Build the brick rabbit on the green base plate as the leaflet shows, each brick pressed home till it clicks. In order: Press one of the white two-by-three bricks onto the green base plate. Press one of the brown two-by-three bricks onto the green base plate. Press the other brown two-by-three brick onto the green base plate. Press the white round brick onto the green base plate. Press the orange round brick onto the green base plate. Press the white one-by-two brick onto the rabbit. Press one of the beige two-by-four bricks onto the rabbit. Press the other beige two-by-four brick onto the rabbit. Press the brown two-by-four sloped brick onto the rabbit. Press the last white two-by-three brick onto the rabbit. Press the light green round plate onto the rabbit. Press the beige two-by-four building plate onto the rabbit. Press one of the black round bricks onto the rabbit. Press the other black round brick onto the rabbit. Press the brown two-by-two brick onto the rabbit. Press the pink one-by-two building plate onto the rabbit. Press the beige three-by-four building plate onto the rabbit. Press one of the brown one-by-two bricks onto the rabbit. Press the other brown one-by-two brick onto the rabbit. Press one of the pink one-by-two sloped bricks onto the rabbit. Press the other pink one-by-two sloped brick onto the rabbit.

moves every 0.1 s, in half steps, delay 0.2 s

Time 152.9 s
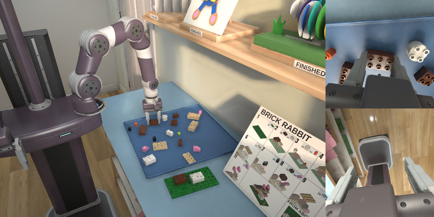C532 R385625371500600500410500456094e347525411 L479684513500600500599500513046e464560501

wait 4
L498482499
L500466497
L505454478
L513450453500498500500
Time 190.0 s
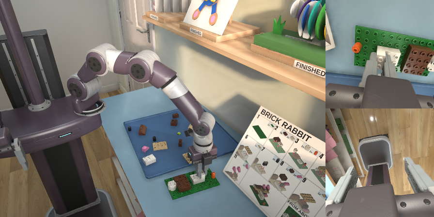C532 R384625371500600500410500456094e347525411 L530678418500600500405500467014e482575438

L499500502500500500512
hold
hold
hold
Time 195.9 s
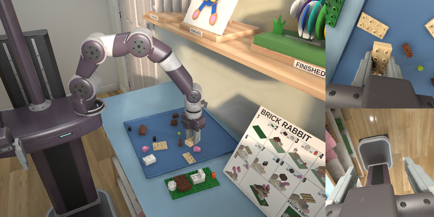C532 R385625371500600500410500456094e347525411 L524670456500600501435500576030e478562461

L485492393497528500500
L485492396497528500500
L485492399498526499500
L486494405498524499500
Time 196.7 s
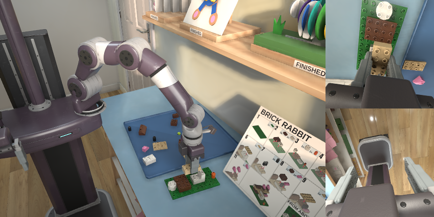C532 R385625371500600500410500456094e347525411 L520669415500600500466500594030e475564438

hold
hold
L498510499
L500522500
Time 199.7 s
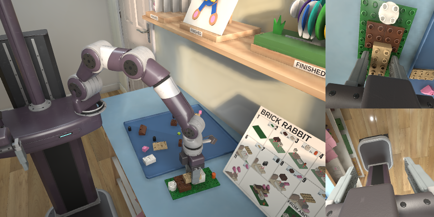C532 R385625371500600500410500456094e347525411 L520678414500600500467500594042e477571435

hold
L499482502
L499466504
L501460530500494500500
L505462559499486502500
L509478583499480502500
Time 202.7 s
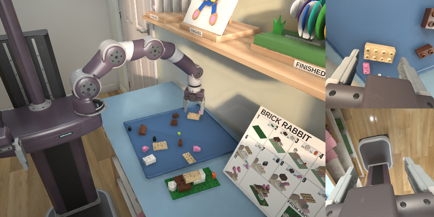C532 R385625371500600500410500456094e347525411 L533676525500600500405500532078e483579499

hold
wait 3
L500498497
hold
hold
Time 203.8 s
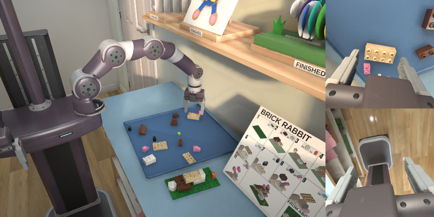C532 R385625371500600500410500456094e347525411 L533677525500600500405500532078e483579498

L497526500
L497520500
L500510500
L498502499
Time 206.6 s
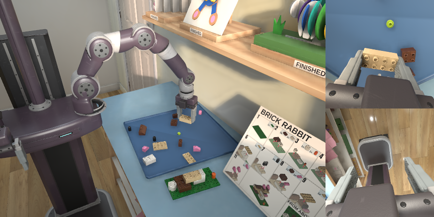C532 R385625371500600500410500456094e347525411 L520672499501600501415500552062e476563483

L479494388499524502500
L484494388497526500500
L485494386497526500500
L487494388497524500500
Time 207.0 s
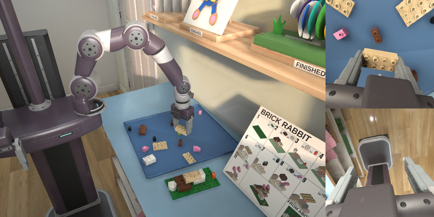C532 R385625371500600500410500456094e347525411 L514671475500600501426499567062e473558470

L487494388497524500500
L487494388497524500500
L487494388497526500500
L487494388499526502500
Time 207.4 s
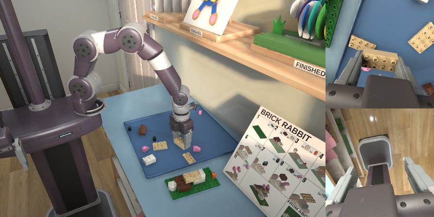C532 R385625371500600500410500456094e347525411 L512670451500600501439499579062e471557457

L486494389500524500500
L487492390498524499500
L486494398497522500500
L489504426497516500500
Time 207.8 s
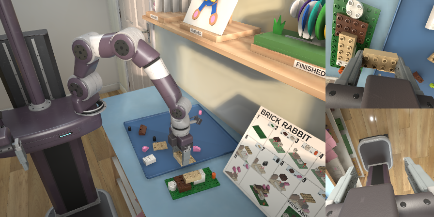C532 R385625371500600500410500456094e347525411 L510669427500600501455499589062e470558443

L495510456497510500500
L497506482
hold
hold
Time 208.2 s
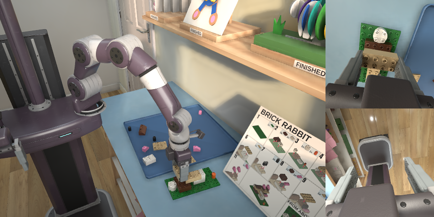C532 R385625371500600500410500456094e347525411 L509670410500600500467500594062e469561434

hold
hold
L500512500501500498500
L500524500
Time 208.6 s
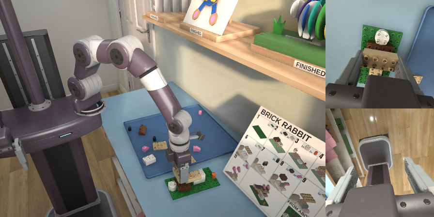C532 R385625371500600500410500456094e347525411 L509670410500600500467500594062e469562434

L499528502
L500524503
L500512503
L499502502
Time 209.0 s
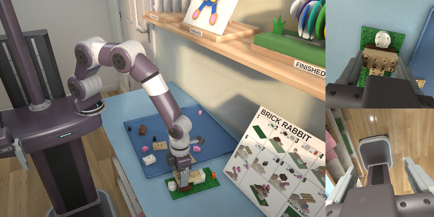C532 R385625371500600500410500456094e347525411 L509675410500600501467499594062e470565433

hold
hold
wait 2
L497508500
L499518502
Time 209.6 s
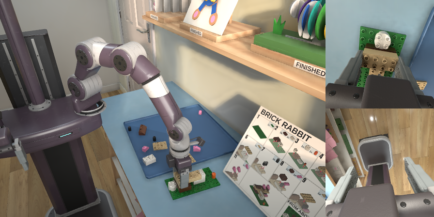C532 R385625371500600500410500456094e347525411 L509676410500600500467500594062e471566433

L499520502
L499526502
L499530502
L499532502
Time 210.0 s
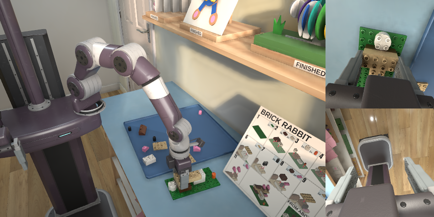C532 R384625371500600500410500456094e347525411 L509678410501600500467500594062e472567432

L497534503501500498500
hold
hold
L499516502
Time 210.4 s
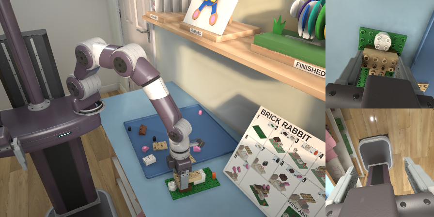C532 R384625371500600500410500456094e348525410 L509678410501600500467500594062e472568432

L497502500
L497500500
L499498502500500500511
hold
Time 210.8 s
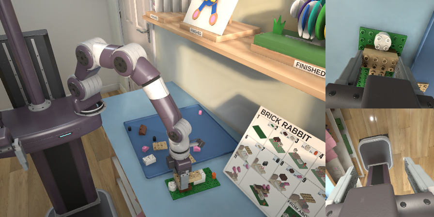C532 R385625371500600500410500456094e347525411 L509678410501600500467500594062e472567432

hold
L497498500
hold
hold
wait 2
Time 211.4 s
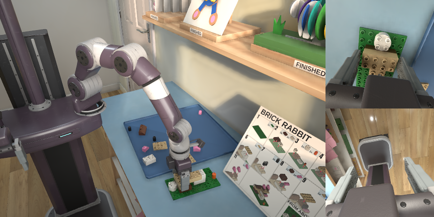C532 R385625371500600500410500456094e347525411 L509678410501600500467500594073e472567432

hold
L497498503
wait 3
L497482500
L496466505500498500500
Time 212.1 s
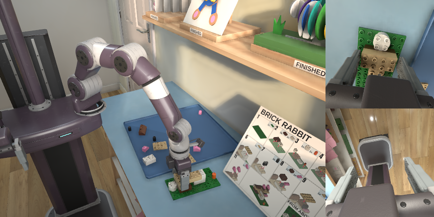C532 R385625371500600500410500456094e347525411 L509678410501600500467500594073e471567432

L488460524500480500500
L477464546500460500500
L469478562500446500500
L464494571500438503500
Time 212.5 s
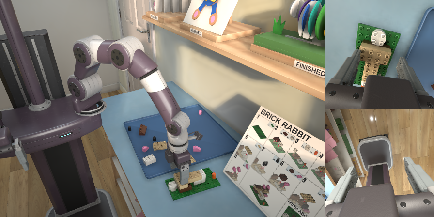C532 R385625371500600500410500456094e347525411 L508672413501600500457500590073e469562435

L463502573500434503500
L463502576500434500505
L463502576502434501500
L461502575502434501500
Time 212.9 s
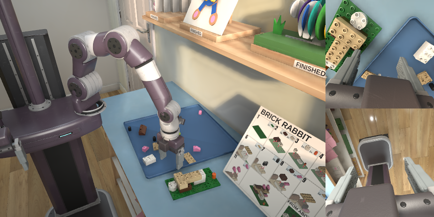C532 R385625371500600500410500456094e347525411 L500671428500600500421500562075e466556443

L461502575502434501500
L463502576502434501500
Re501500498 L463504576503434500500e481494541
L463504576503434500500
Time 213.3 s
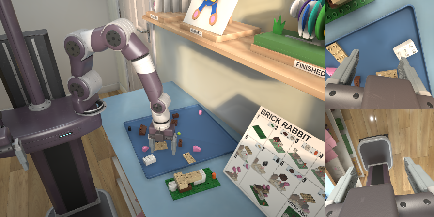C532 R385625371500600500410500456094e347525411 L492671444500600500401500516078e463552452

L460502576502434501500
L461502575500434500500
L463504576500434500500
L463502576502434501500
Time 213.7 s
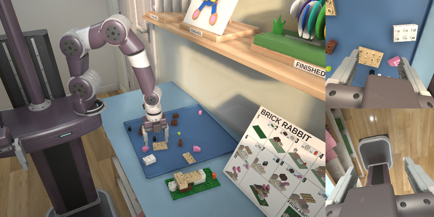C532 R385625371500600500410500456094e347525411 L484672460500600500406500467078e459551461

L463502576502434501500
L463504576502434501500
L463504576503434500500
L464502574503434500500
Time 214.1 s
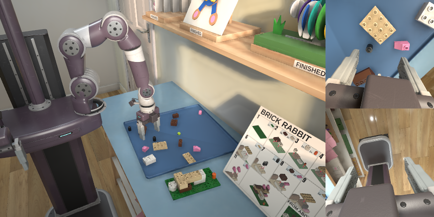C532 R385625371500600500410500456094e347525411 L476673477500600499433499426078e456550471

L463502573502436501500
L465504570502440501500
L473510551502456501500
L483514530502474501500
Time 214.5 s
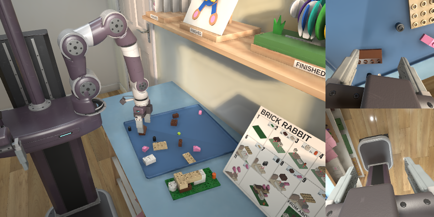C532 R385625371500600500410500456094e347525411 L468674492500600499475499403078e452550482

L491510514502488501500
hold
hold
hold
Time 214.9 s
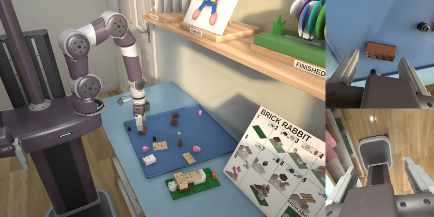C532 R385625371500600500410500456094e347525411 L465676498500600499493499400078e451552487

L498508499
L498518496
L498526496
L497530497
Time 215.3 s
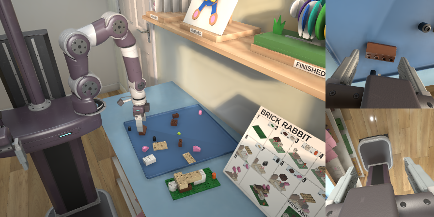C532 R385625371500600500410500456094e347524411 L465678498500600500493500400078e451553488

L497524497
L498512499501500498500
hold
hold
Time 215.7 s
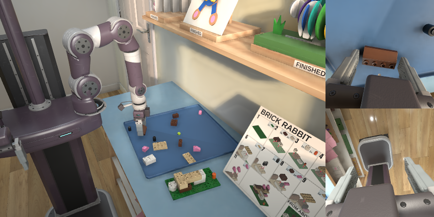C532 R385625371500600500410500456094e347525411 L465683497500600500493500400078e455558490

hold
L500500500500500500460
L500500500500500500460
L497498500500500500460
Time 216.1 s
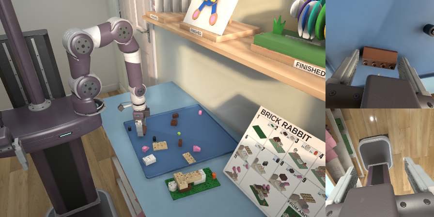C532 R385625371500600500410500456094e347525411 L465683497500600500493500400078e455558490

L497498500500500500490
L500498500500500500490
L500498500500500500490
hold
hold
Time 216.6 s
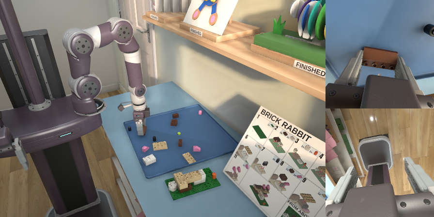C532 R385625371500600500410500456094e347525411 L465684497500600500493500400062e455558490

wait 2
L498482499
L501466496500504500500
L507454480500518500500
L518450460500534500500
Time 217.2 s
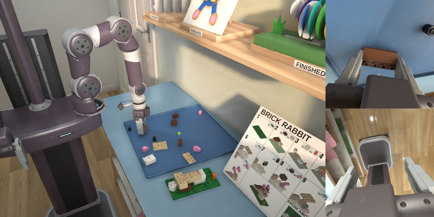C532 R385625371500600500410500456094e347525411 L465681497500600500492500400062e454557489

L527464442500550500500
L535484430500562500500e510490451
L537494424499566502500e514498452
L537496424497566500500e518502453
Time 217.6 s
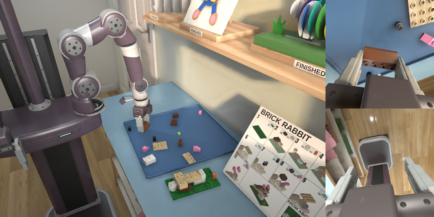C532 R385625371500600500410500456094e347524411 L470673488500600501464501407062e452549481

L536496423497566500500e519502456
L536496423498568499500e517502454
L536494423498568499500e516504456
L536494423497566500500e515504457
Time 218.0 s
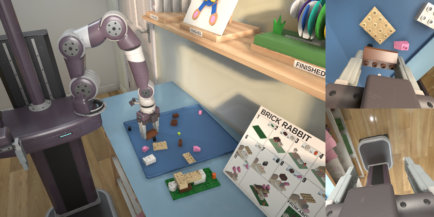C532 R385625371500600500410500456094e347525411 L478672472499600502423501436062e455549470

L537494424497566500500e516506459
L537496424497568500500e516508459
L534496424497568500500e513508459
L534494424498566499500e512510461
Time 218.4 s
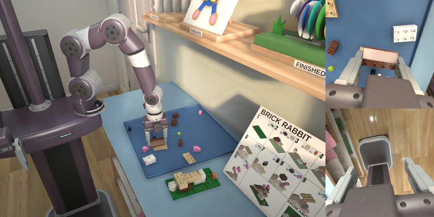C532 R385625371500600500410500456094e347525411 L487671456500600501402500481062e459550460

Re500498500 L537494424498566499500e512512461
L537494424497568500500
L534496424497568500500
L537496424498566499500
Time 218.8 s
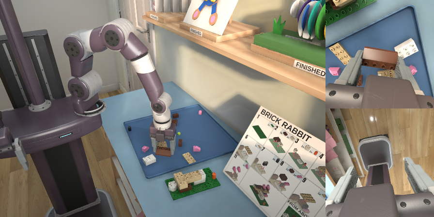C532 R385625371500600500410500456094e347525411 L495670440500600501405500531062e462552451

L536494426498566499500
L534494424497568500500
L534494424497566500500
L534496432498562499500
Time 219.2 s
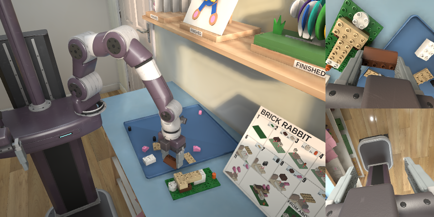C532 R385625371500600500410500456094e347525411 L503669424500600501431499573062e465556443

L524504450498546499500
L514510470498526499500
L505508488498512499500
L500502497
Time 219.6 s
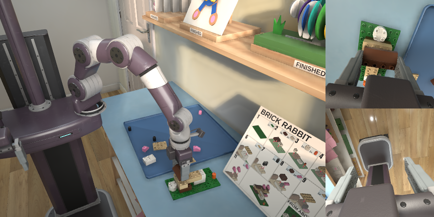C532 R385625371500600500410500456094e347525411 L510669411500600501464499593062e469561435

hold
hold
L500504500
L500508500
